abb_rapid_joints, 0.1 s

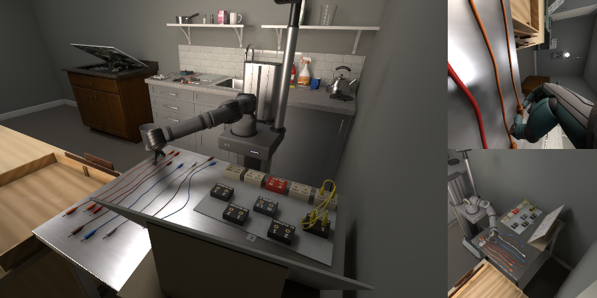R joints -16 78 -68 61 16 82 46, 464 -239 103, -63 0 -78, 1 -100 0, 7, tips 15 25 91, 15 53 92, 5 36 62. Torso joints 548. Base. Camera 1099 419 621, -77 -40 -49, -47 88 1
MoveAbsJ [-15.8,77.8,-67.8,60.6,15.6,81.8,46.1], vmax, fine, tool0;
g_MoveTo 6.7;
Set_thumb [14.7,25.4,90.7];
Set_index [14.8,53.1,91.7];
Set_middle [5.4,36.4,62.1];
Set_torso [548.2];
Set_base [0.0,0.0,0.0];

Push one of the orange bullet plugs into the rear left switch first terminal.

MoveAbsJ [-16.0,78.9,-69.0,60.5,17.3,81.8,45.7], vmax, fine, tool0;
g_MoveTo 2.7;
Set_thumb [14.7,27.4,90.6];
Set_index [15.3,48.3,91.7];
Set_middle [5.4,36.6,61.6];
Set_torso [547.3];
Set_base [-0.1,-0.2,0.0];
